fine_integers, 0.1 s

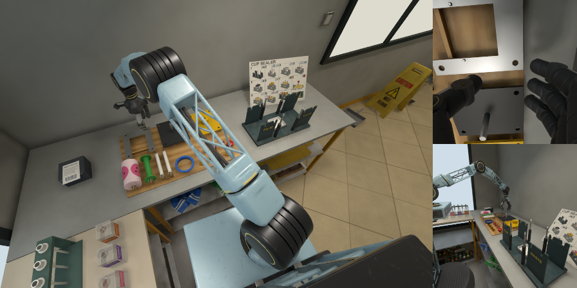R 848 337 124, 0 -1 -100, 100 -6 0, 66, tips 0 -45 176, 30 44 178, 0 44 178, -30 43 178. Base. Head -19 53. Camera 10 179 888, 57 -20 -80, -33 -94 0
84796,33733,12410,22832,21521,-49,6588,0,-4526,17563,3034,4351,17796,0,4392,17808,-3034,4329,17805,0,0,0,-3354,9268

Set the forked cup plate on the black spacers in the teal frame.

85555,36405,11727,22314,22168,-119,6591,0,-4533,17555,3034,4384,17799,0,4343,17783,-3034,4385,17819,5,0,2,-3349,9270
